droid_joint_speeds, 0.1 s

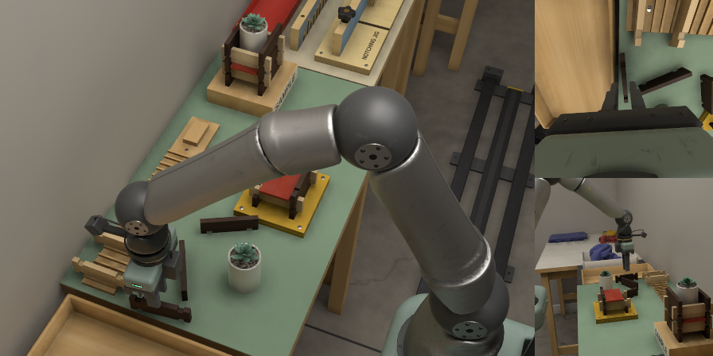R joints -14 23 1 107 -1 50 8, 507 121 64, 0 0 -100, 13 -99 0, 20. Torso joints 457. Camera 113 688 1135, 23 -61 -76, -93 -37 2

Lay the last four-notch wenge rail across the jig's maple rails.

[0.02, 0.07, 0.00, 0.06, 0.00, -0.13, -0.02, 0.77, 0.000]
